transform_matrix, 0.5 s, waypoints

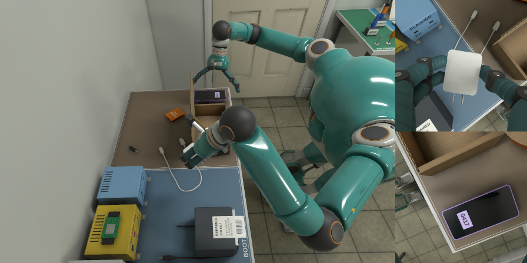R 531 -172 99, 11 28 -95, 93 -36 0, 126, tips 0 -99 128, 12 98 131, -12 99 131. L 609 249 217, 41 -33 -85, -62 -79 0, 38, tips 0 30 145, 12 -24 147, -12 -26 146. Base. Camera 573 642 763, 4 -65 -76, -100 0 -5
right matrix: 0.338 0.934 0.112 0.531 0.891 -0.356 0.280 -0.172 0.302 0.005 -0.953 0.099; gripper: 0.126; thumb: 0.000 -0.099 0.128; index: 0.012 0.098 0.131; middle: -0.012 0.099 0.131
left matrix: 0.669 -0.617 0.415 0.609 -0.524 -0.787 -0.326 0.249 0.528 0.001 -0.849 0.217; gripper: 0.038; thumb: 0.000 0.030 0.145; index: 0.012 -0.024 0.147; middle: -0.012 -0.026 0.146
base: 0.000 0.000 0.000

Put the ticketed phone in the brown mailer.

right matrix: 0.234 0.970 0.072 0.537 0.928 -0.245 0.280 -0.189 0.289 0.001 -0.957 0.089; thumb: 0.000 -0.095 0.132; index: 0.012 0.094 0.133; middle: -0.012 0.094 0.133
left matrix: 0.669 -0.617 0.415 0.609 -0.524 -0.787 -0.326 0.249 0.528 0.001 -0.849 0.218; gripper: 0.023; thumb: 0.000 0.021 0.143; index: 0.012 -0.018 0.146; middle: -0.012 -0.020 0.145
